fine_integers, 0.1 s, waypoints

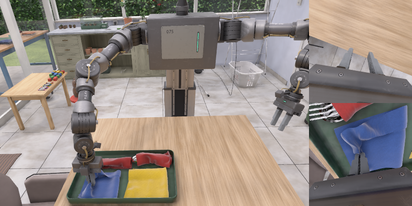R 632 -398 31, 8 0 -100, 0 100 0, 3. L 457 393 201, 18 -33 -93, -97 -19 -12, 41. Base. Camera 1267 -66 756, -88 -7 -48, -6 100 -4
63195,-39839,3093,12,30659,37,264,45733,39344,20121,22642,-19034,5378,4100,0,0,0

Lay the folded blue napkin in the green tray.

63037,-39640,2869,12,30733,18,327,45735,39306,20070,22589,-19022,5375,4100,-49,-9,0
